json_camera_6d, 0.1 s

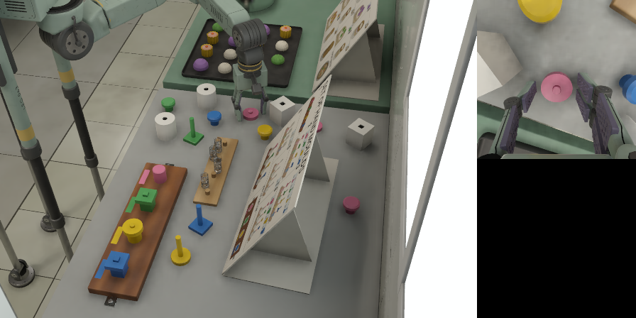R 34 -137 1678, 3 72 69, -97 18 -14, 60. Base. Camera 1081, -2 -72 -69
{"arm": {"position": [0.034, -0.137, 1.678], "rotation": [0.223, 0.672, -0.706, -0.974, 0.175, -0.142], "gripper": 0.060}, "base": [0.000, 0.000, 0.000]}

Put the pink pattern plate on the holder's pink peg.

{"arm": {"position": [0.034, -0.137, 1.677], "rotation": [0.220, 0.672, -0.707, -0.975, 0.170, -0.141], "gripper": 0.060}, "base": [0.000, 0.000, 0.000]}
